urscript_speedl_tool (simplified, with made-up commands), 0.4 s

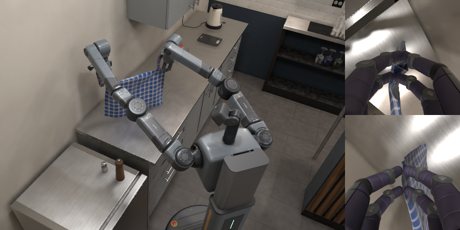R 9 1199 1720, -26 92 28, 32 35 -88, 0, tips 22 -8 177, 22 11 177, -22 10 177, -22 -7 177. L -350 1196 1519, -6 100 6, -49 -8 87, 0, tips 22 4 177, 22 -8 178, -22 -25 173, -22 -6 170. Camera 2449, 5 69 72, 100 -7 0

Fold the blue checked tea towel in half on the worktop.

right: speedl(in_tool([-0.067, -0.102, 0.053, 0.43, -0.15, -0.53]), a=5)
right: rq_move(255)
right: set_thumb([0.000, 0.000, 0.000])
right: set_index([0.000, 0.000, 0.000])
right: set_middle([0.000, 0.000, 0.000])
right: set_ring([0.000, 0.000, 0.000])
left: speedl(in_tool([0.031, -0.095, -0.006, 0.14, -0.02, -0.53]), a=5)
left: rq_move(255)
left: set_thumb([0.000, 0.000, 0.000])
left: set_index([0.000, 0.000, 0.000])
left: set_middle([0.000, 0.000, 0.000])
left: set_ring([0.000, 0.000, 0.000])
